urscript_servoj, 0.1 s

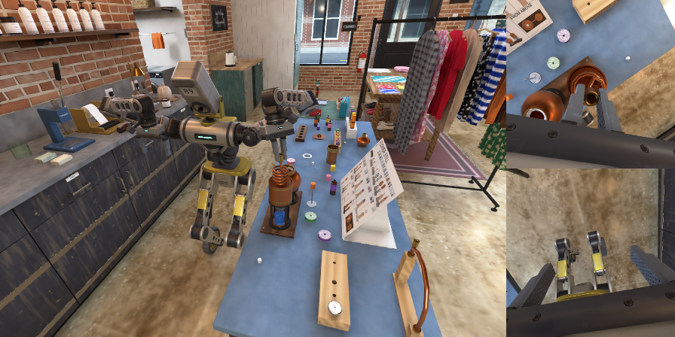R joints 134 41 -95 114 -50 98 -106, 315 -134 281, 0 0 -100, 0 -100 0, 110. L joints 14 124 14 107 -65 97 63, 334 421 330, 22 21 -95, 69 -72 0, 18. Torso joints 300. Base. Camera 1098 569 751, -81 -27 -51, -29 95 -4
servoj([2.3303, 0.7191, -1.6579, 1.9896, -0.8788, 1.7136, -1.8436]) # right
rq_move(0) # right
servoj([0.2457, 2.1556, 0.2431, 1.8626, -1.1363, 1.6943, 1.1039]) # left
rq_move(212) # left
set_torso([0.300])
set_base([0.000, 0.000, 0.0000])

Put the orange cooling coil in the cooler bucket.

servoj([0.2589, 2.1311, 0.2164, 1.9010, -1.1599, 1.6770, 1.1239]) # left
rq_move(255) # left
